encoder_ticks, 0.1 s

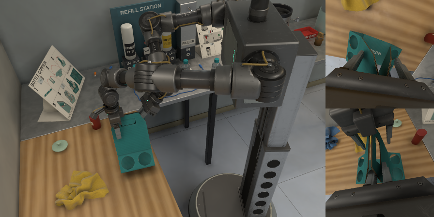R joints 86 3 -120 108 -53 -57 -13, 529 5 215, 67 24 -71, 33 -94 0, 14. L joints 88 -10 -129 46 -59 25 -7, 625 43 188, 0 0 -100, 34 -94 0, 87. Torso joints 928. Base. Camera 359 988 1144, 4 -75 -66, -100 0 -5
3021,2084,688,3271,1442,1395,1900,14,3053,1936,581,2570,1375,2329,1966,87,928,0,0,2048

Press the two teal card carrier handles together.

3036,2079,714,3342,1314,1380,2031,13,3040,1939,602,2561,1362,2303,1950,47,929,0,0,2048
